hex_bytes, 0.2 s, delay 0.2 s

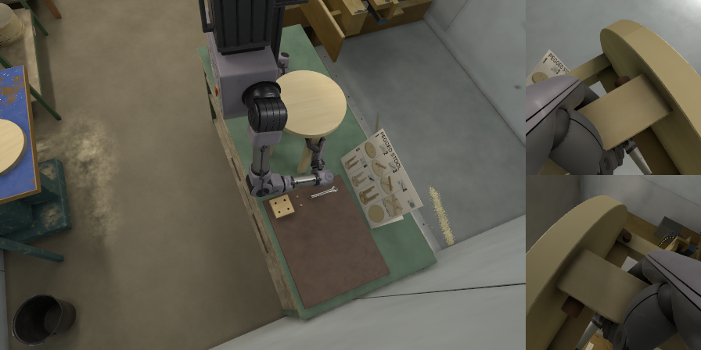R 269 1198 737, -68 -24 69, 72 -9 69, 0, tips 15 37 120, 21 56 123, 5 46 120, -11 50 121, -31 61 109. L 214 1199 946, -25 -24 -94, -97 8 24, 0, tips 13 -36 120, 21 -56 123, 5 -46 120, -11 -53 122, -30 -58 108. Base. Camera 2409, 5 92 40, 100 -5 0

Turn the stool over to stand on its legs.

7D17F67F3800800800FFF7D271386380B8AC84780080A8138008008008008008007D280B7F2800800800FFF7E28BB84480D7808328008008008008008007C27E4813800800800
